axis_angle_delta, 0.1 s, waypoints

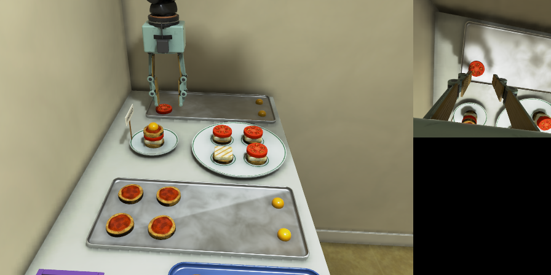R 770 -583 63, -2 2 -100, -100 -2 2, 67. Camera 621 340 521, 2 -83 -55, -100 -4 3

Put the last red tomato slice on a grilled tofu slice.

position: 2.3 -1.7 -1.2; rotation: -0.67 -0.71 -0.20 2.1
